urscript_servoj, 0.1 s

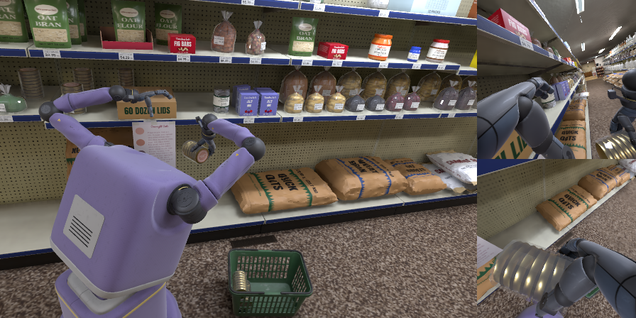R joints 149 17 -95 101 -69 73 -71, 540 40 851, -38 45 -81, 84 -19 -51, 81, tips 16 -4 106, 26 92 106, 7 92 106. L joints 69 124 4 135 123 -28 50, 477 239 1039, 43 -56 -70, -84 3 -54, 83, tips 17 24 96, 26 -105 98, 7 -105 98. Torso joints 26. Camera -426 -884 1539, 72 51 -47, 62 -78 9
servoj([2.5941, 0.2975, -1.6637, 1.7675, -1.2064, 1.2741, -1.2456]) # right
rq_move(5) # right
set_thumb([0.016, -0.004, 0.106]) # right
set_index([0.026, 0.092, 0.106]) # right
set_middle([0.007, 0.092, 0.106]) # right
servoj([1.2028, 2.1580, 0.0661, 2.3546, 2.1397, -0.4912, 0.8774]) # left
rq_move(0) # left
set_thumb([0.017, 0.024, 0.096]) # left
set_index([0.026, -0.105, 0.098]) # left
set_middle([0.007, -0.105, 0.098]) # left
set_torso([0.026])

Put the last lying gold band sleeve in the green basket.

servoj([2.5402, 0.3531, -1.7386, 1.8519, -1.3010, 1.2379, -1.1969]) # right
rq_move(51) # right
set_thumb([0.015, 0.033, 0.106]) # right
set_index([0.026, 0.061, 0.106]) # right
set_middle([0.008, 0.072, 0.108]) # right
servoj([1.2020, 2.1589, 0.0658, 2.3551, 2.1395, -0.4912, 0.8778]) # left
set_middle([0.007, -0.105, 0.099]) # left
